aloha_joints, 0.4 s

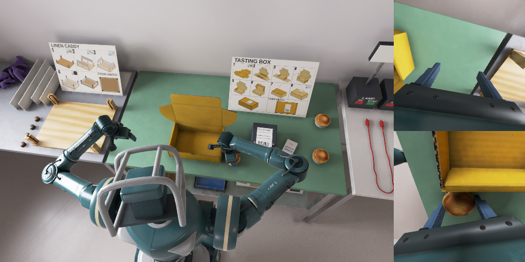R joints 87 46 -101 115 -103 88 -33, 407 -200 34, 5 -17 -98, 97 26 1, 68. L joints 46 72 -32 125 80 -100 44, 393 332 146, 21 -1 -98, 0 100 -1, 87. Torso joints 356. Base. Camera -116 -224 1220, 48 17 -86, 18 -98 -9
[0.798, 1.263, -0.559, 2.175, 1.390, -1.748, 0.760, 0.79, 1.526, 0.795, -1.762, 2.015, -1.801, 1.528, -0.582, 0.61, 0.356, 0.000, 0.000, 0.000]

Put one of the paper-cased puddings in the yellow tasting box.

[0.797, 1.265, -0.558, 2.176, 1.391, -1.747, 0.760, 0.79, 1.553, 0.801, -1.742, 2.027, -1.769, 1.555, -0.585, 0.58, 0.356, 0.000, 0.000, 0.000]
